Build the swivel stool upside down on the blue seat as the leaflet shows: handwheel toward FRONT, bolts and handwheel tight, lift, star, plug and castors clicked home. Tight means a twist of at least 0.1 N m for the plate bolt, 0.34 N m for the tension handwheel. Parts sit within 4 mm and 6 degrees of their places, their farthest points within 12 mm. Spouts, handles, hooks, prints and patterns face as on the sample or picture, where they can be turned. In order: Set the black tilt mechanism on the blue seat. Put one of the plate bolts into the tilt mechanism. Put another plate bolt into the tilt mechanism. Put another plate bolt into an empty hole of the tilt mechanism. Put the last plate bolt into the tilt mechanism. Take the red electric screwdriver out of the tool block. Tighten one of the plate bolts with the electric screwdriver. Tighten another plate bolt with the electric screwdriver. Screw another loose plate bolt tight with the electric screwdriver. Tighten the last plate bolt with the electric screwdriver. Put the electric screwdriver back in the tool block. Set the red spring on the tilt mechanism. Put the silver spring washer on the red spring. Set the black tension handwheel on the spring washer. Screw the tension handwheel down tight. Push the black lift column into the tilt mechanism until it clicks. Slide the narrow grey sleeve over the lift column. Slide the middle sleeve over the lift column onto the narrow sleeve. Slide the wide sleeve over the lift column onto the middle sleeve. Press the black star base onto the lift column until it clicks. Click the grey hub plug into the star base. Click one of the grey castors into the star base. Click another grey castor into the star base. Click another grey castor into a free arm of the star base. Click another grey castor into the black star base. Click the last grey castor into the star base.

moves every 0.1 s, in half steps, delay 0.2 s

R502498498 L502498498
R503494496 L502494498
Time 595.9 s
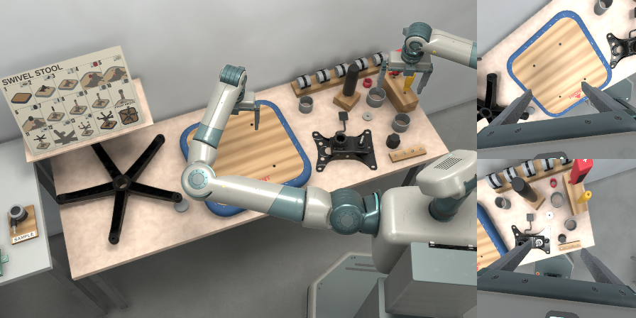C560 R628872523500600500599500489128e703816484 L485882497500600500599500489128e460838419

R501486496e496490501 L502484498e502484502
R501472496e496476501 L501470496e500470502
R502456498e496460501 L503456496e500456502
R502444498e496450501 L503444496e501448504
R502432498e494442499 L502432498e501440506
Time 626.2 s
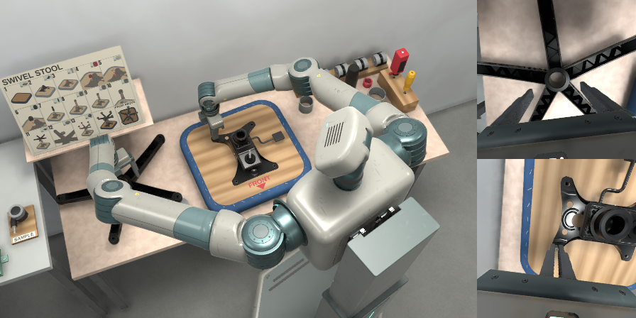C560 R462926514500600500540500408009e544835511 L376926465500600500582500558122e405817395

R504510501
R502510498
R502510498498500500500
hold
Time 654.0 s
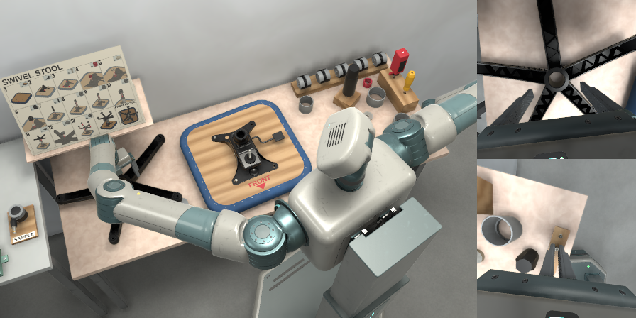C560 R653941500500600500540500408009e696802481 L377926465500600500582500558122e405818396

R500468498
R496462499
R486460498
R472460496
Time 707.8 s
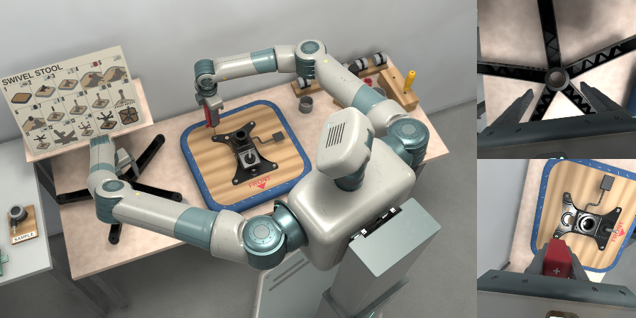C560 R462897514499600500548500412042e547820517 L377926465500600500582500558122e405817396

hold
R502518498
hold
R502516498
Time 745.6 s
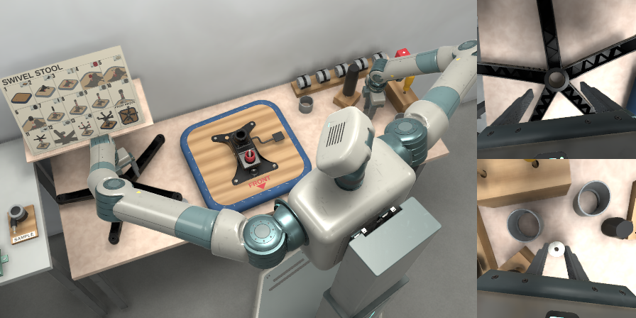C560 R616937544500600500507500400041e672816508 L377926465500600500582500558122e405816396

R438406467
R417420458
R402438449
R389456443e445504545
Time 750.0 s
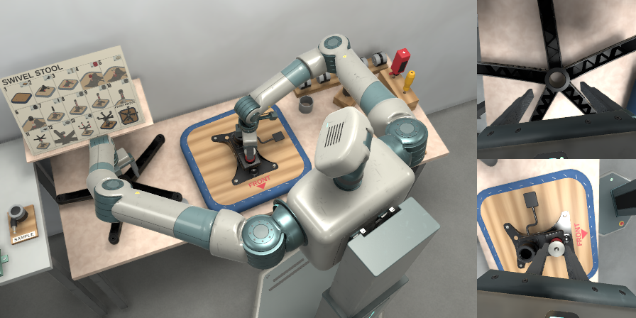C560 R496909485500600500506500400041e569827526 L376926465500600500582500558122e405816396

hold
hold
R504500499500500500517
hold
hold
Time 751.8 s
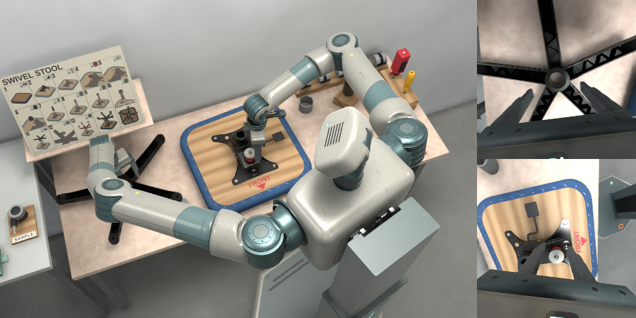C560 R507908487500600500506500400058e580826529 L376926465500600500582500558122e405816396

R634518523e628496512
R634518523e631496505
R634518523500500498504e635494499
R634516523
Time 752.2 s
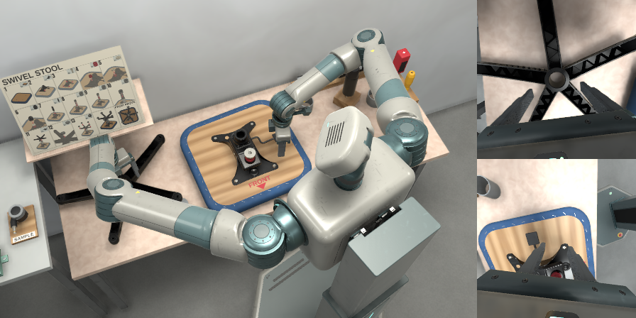C560 R530911492499600500506500400058e602826532 L376926465500600500582500558122e405816396

R634518523
R634518522
R634518523
R634516523e640476458
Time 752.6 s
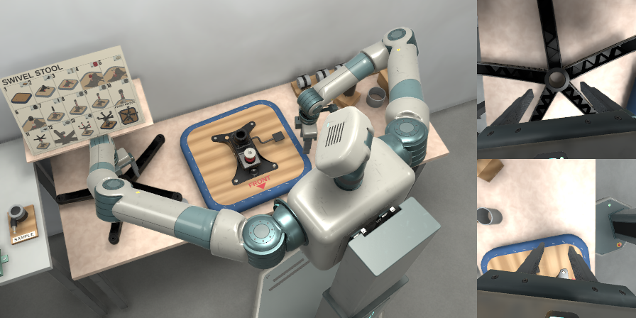C560 R553915496500600500506500400062e627825529 L376926465500600500582500558122e405816396

R632516523
R632516523
R632518523
R632518521
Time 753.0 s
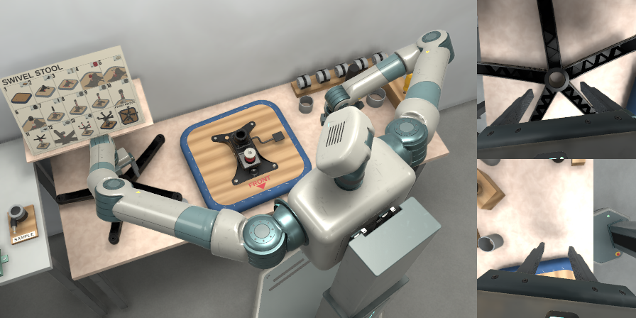C560 R576918501500600500506500400062e653820521 L377926465500600500582500558122e405816396

R632518523
R632516523
R632516523
R634516523
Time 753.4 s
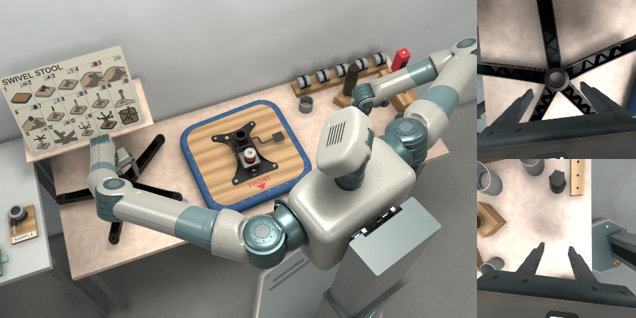C560 R598921505500600500506500400062e674815506 L377926465500600500582500558122e405816396

R632518523
R628518523
R620518521
R601518517
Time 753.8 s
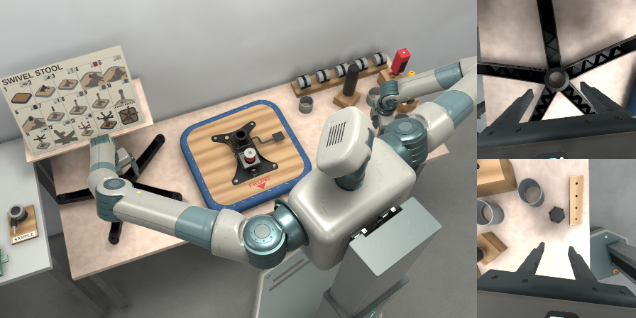C560 R621925509500600500506500400062e689808492 L377926465500600500582500558122e405816396

R577518513e523490465 Le503502505
R548516507
R524512503
hold
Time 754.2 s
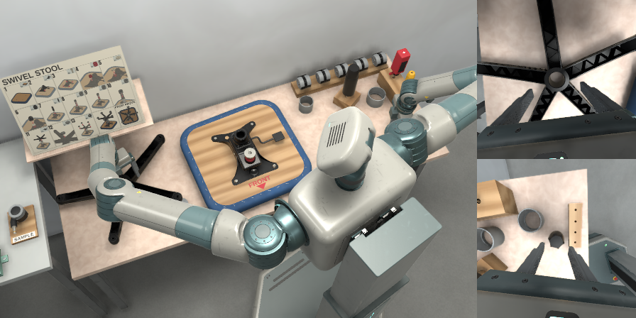C560 R636928512500600500506500400062e694805484 L377926465500600500582500558122e405816396

R502502498
hold
hold
hold
hold
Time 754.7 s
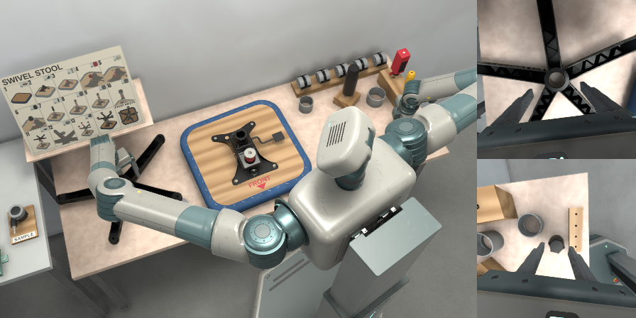C560 R637929512500600500506500400062e694805484 L377926465500600500582500558122e405816396

R498498498
R496498497
hold
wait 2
R498504498
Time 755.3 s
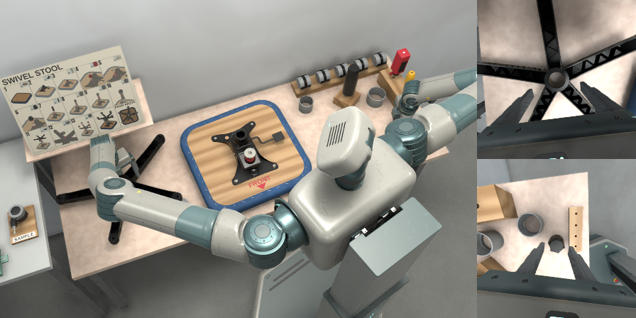C560 R637929512500600500506500400062e694805484 L377926465500600500582500558122e405816396

R498514498
R498532498
R498544498500498502500
R498540498
R498528498
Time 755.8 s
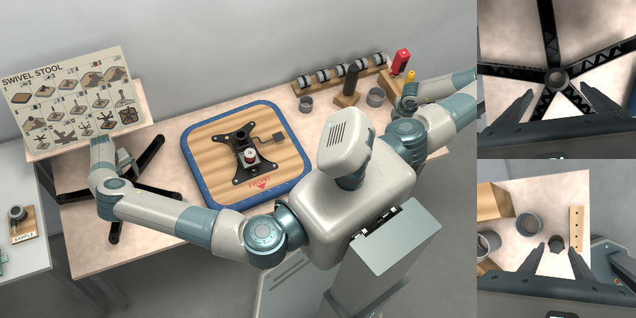C560 R637934512500600500506500400062e692806487 L377926465500600500582500558122e405816396

R500514498500500500500
hold
hold
hold
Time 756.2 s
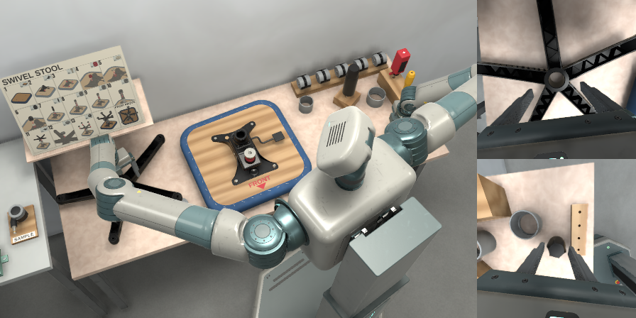C560 R636938512499600500507500400062e690808490 L377926465500600500582500558122e405816396

R500498498500500500460
R500498498500500500460
R500498498500500500460
R500498498500500500490
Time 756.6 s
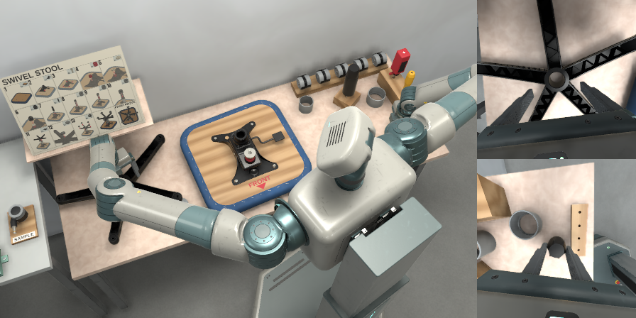C560 R637938512499600500507500400048e690808490 L377926465500600500582500558122e405816396

R500498498500500500490
R500498498500500500490
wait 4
R500494498
R500490498
R498484498
R497478495
R489470494500498500500
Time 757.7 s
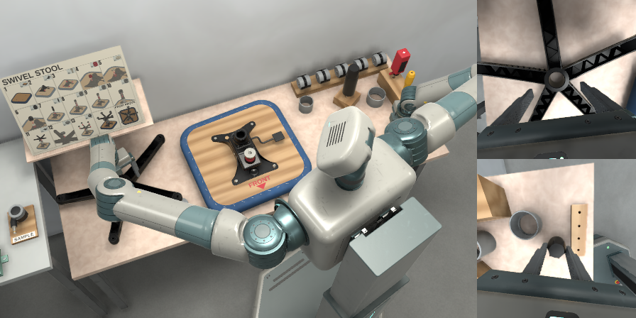C560 R637937512500600500507500400048e691807489 L377926465500600500582500558122e405816396

R475464494
R449462491500494500500
R423460485500490500500
R398460479500484500500
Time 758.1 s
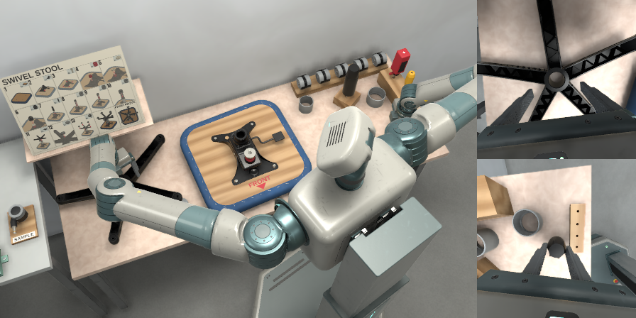C560 R634932511499600500507500400048e691807488 L377926465500600500582500558122e405816396

R382458475500482500500
R372458473500482500500
R369458473500482500500
R367458473500482500500
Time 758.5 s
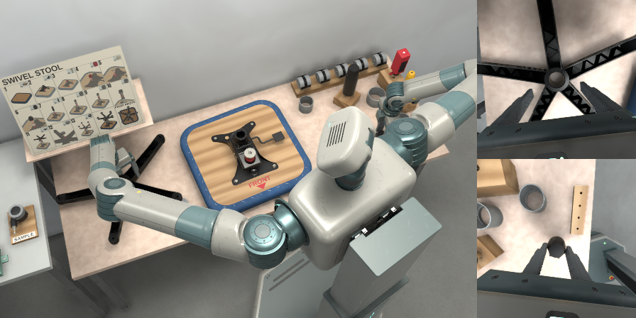C560 R616926508500600500516500401048e684810497 L377926465500600500582500558122e405816396

R369458473500480500500e398528588
R369458473500480500500e390522589
R371458473500480500500e380518586
R369458471500482500500e367516582
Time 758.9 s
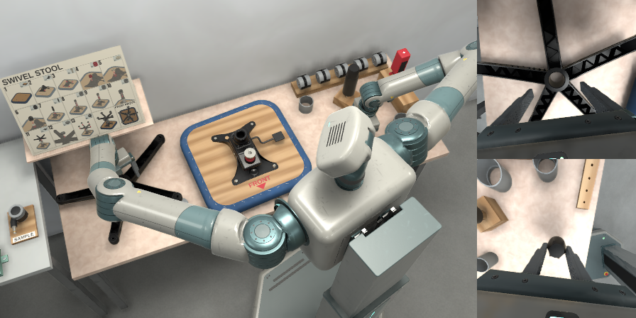C560 R591918503500600500529500404048e668816512 L377926465500600500582500558122e405816396

R369458473500482500500
R369458471500482502500
R369458473500480502500
R371458473500480502500e352496547
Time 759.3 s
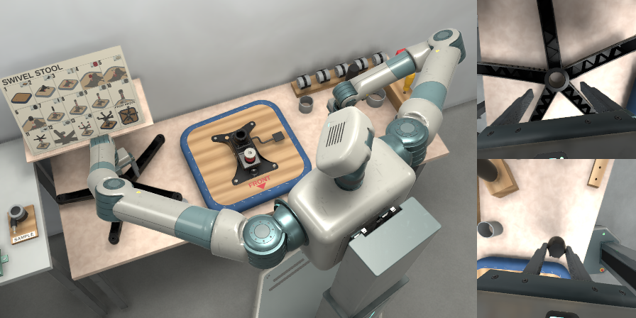C560 R571912499501600500538500408048e644818525 L377926465500600500582500558122e405816396

R371458473500480500500
R371458473500482500500
R369458473500482502500
R369458473500482502500
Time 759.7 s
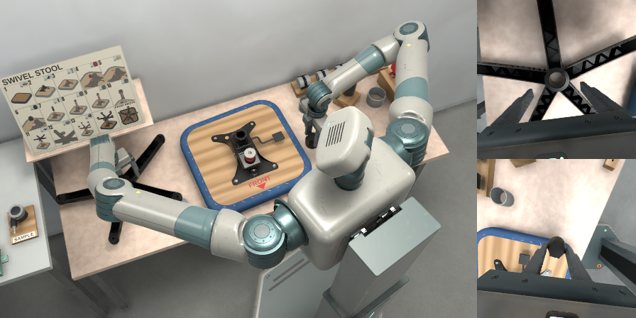C560 R548905495500600500549499413048e618817532 L376926465500600500582500558122e405816396

R369458473502482502500e358478504
R371460473502482502500
R372462473500480502500
R376472474500482502500
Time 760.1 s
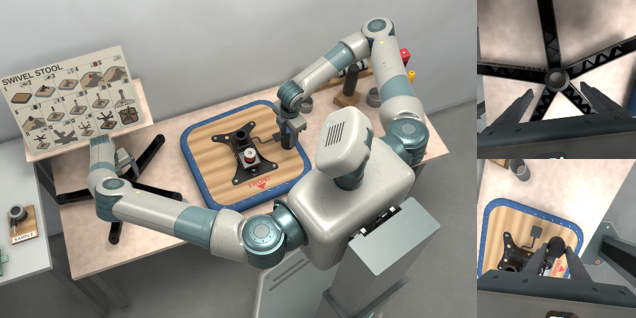C560 R525898491500600500558500418048e593814533 L376926465500600500582500558122e405816396

R384482475500484502500
R406498480500486502500
R431506486500490502500
R461510492
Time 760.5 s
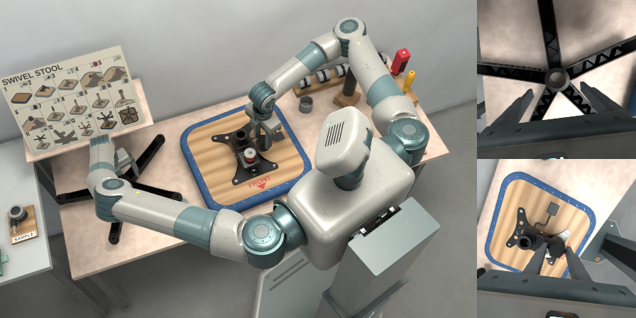C560 R503894486500600499566499425048e573813530 L376926465500600500582500558122e405816396

R482508495502498502500
R496506497
hold
hold
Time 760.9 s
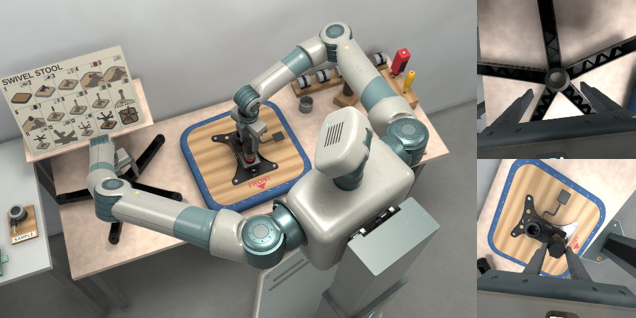C560 R496896485500600500569500427048e568815528 L376926465500600500582500558122e405816396

hold
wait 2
R504498501
R506498501
hold
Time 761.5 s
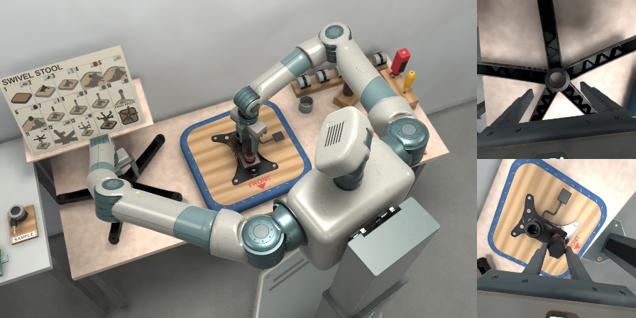C560 R496896485499600500569500427048e568815528 L376926465500600500582500558122e405816396

hold
hold
R502498500500500498500
hold
R502502500
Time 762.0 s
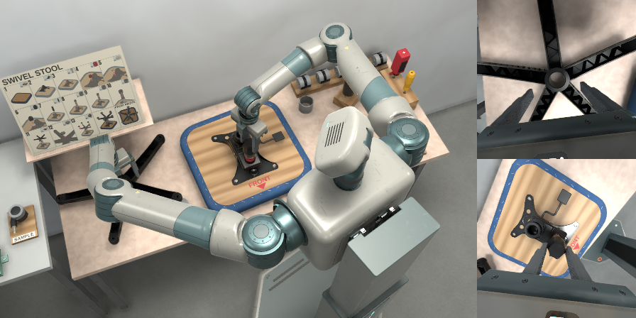C560 R496896485500600500569500427048e568815528 L376926465500600500582500558122e405816396

R504506501
R504514499500498500500
R504518499
R502518498
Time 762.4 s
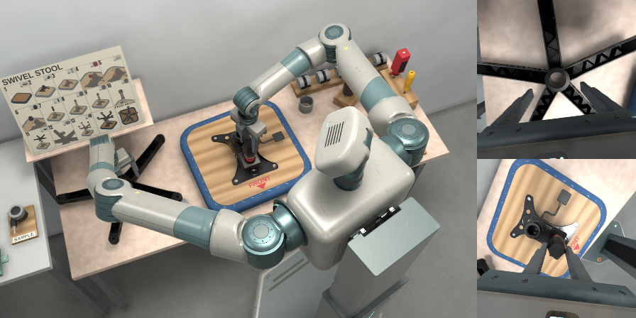C560 R496897485500600500569500428048e568815528 L376926465500600500582500558122e405816396

R504514501
R504508501
hold
hold
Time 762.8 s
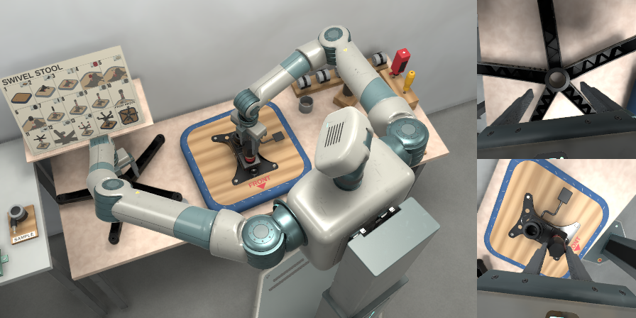C560 R496900485500600500569500428048e568817527 L376926465500600500582500558122e405816396

hold
R504498501500542500500e500502500
R504498501500586500500
R504498501500616500500
R504500499500624500500
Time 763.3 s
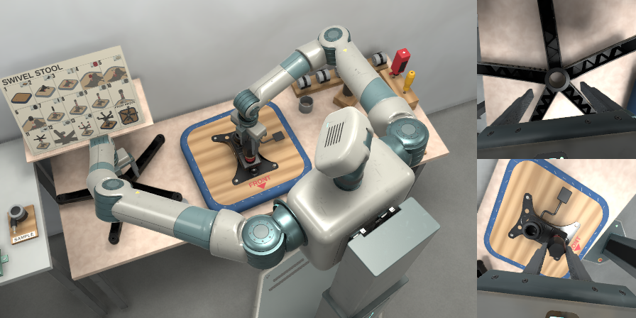C560 R496900485500600500560500420048e568818527 L376926465500600500582500558122e405816396

R504500499500626500500
R504500499500628500500e503524496
R504500499500628500500
R504500499500626500500
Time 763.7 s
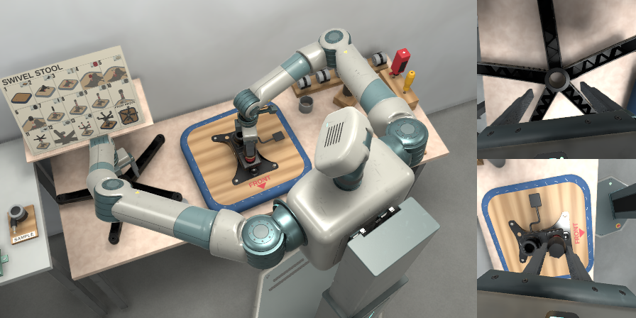C560 R496900485500600500491500400048e569822527 L376926465500600500582500558122e405816396

R504500499500626500500
R505500497500626500500
R505500497500628500500e507524497
R503500496500628500500
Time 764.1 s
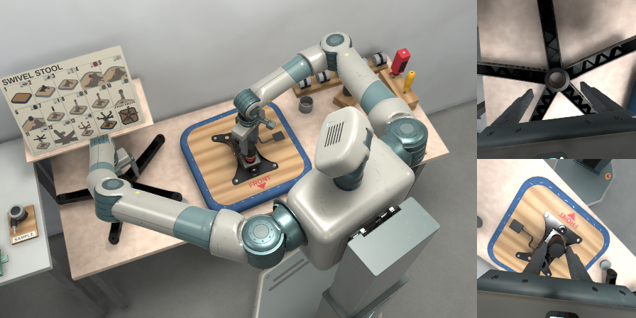C560 R496900485500600500425500434048e570826527 L376926465500600500582500558122e405816396

R503500496500628500500
R503500496500626500500
R503500496500626500500
R503500496500620500500
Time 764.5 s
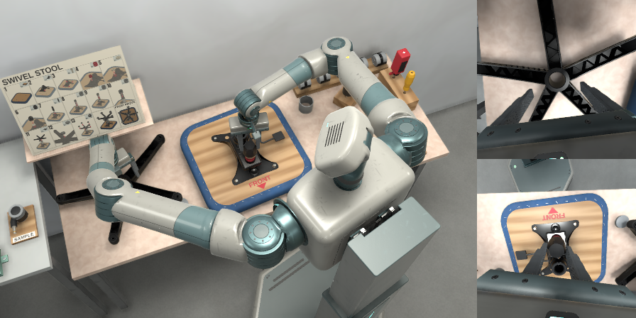C560 R496900485500600500400500505048e571830526 L376926465500600500582500558122e405816396

R503500496500586500500e501520494
hold
hold
hold
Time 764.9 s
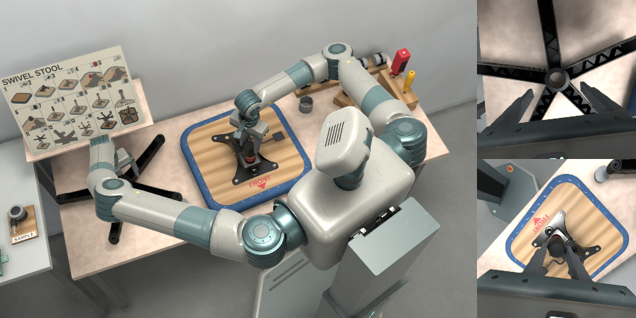C560 R496900485500600500422500562048e571834525 L376926465500600500582500558122e405816396

hold
R502498498
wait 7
R502498498500500500512
hold
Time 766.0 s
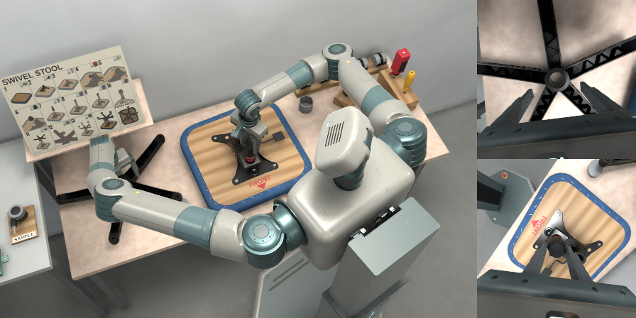C560 R496900485500600500424500565048e571834525 L376926465500600500582500558122e405816396

hold
hold
hold
R502500500500472500500
R502500498500430502500
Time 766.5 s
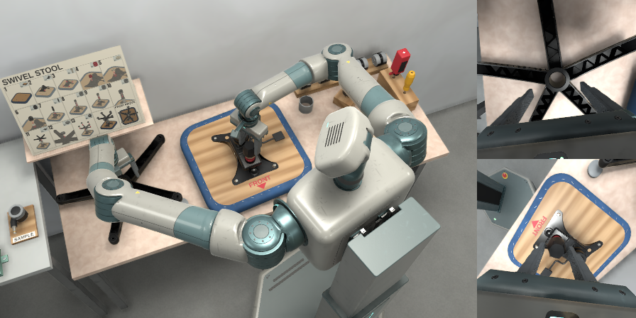C560 R496900485500600500424500565060e571834525 L376926465500600500582500558122e405816396

R502500498500392502500
R502498498500374500500
R502498500500370500500
R502498498500368500500e495468507
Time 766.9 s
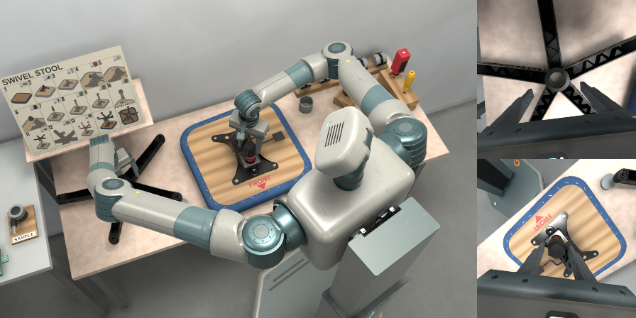C560 R496901485499600500404499527060e571831526 L376926465500600500582500558122e405816396

R502498500500368500500
R502496498500368500500
R502498498500368500500
R502498498500368500500
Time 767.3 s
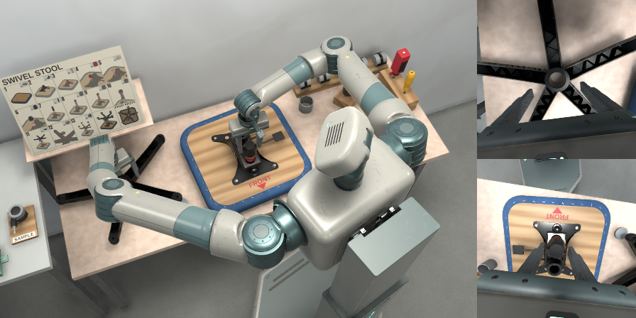C560 R496901485500600500413500451060e570826527 L376926465500600500582500558122e405816396

R504498501500368500500
R502498500498368500500e493472503
R504498499498368500500
R502498498498368500500
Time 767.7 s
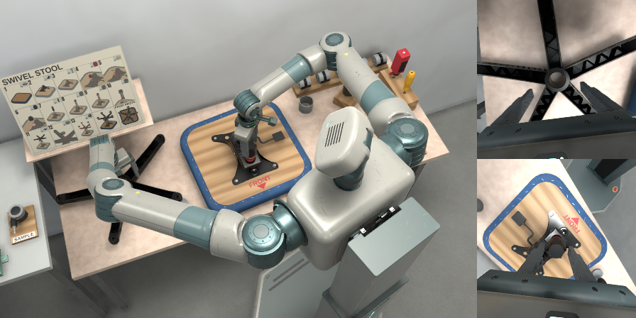C560 R496900485500600500474500403060e569822527 L376926465500600500582500558122e405816396

R502498498500368502500
R502498500500368500500
R504498501500368500500
R502498500500368500500
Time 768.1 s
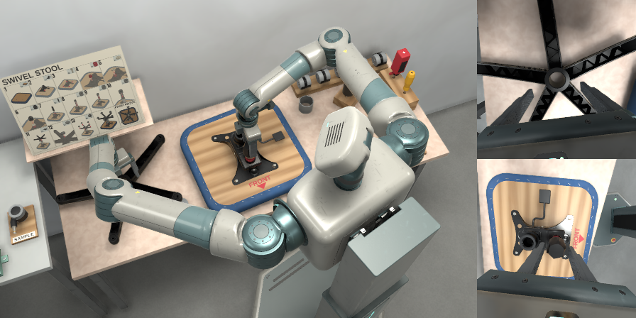C560 R496901485501600500551500414060e568818527 L376926465500600500582500558122e405816396

R502498498500368500500e494476501
R502498498500368500500
R502498500500368500500
R504498501500368500500
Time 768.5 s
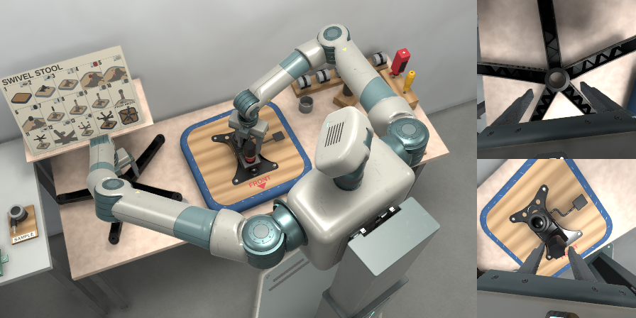C560 R496901485501600500597500476060e566814527 L376926465500600500582500558122e405816396

R502498500500368500500
R502498500500366500500
R502498498500366500500
R502498498500368500500e494480499
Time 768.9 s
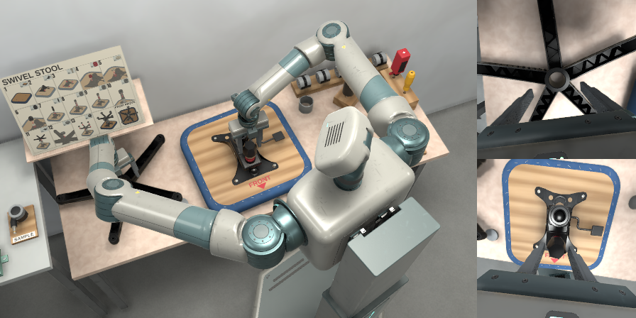C560 R496900485500600501585500553060e566811527 L376926465500600500582500558122e405816396

R504498499500368500500
R504498501500368500500
R502498498500396500500
R502498500500438500500
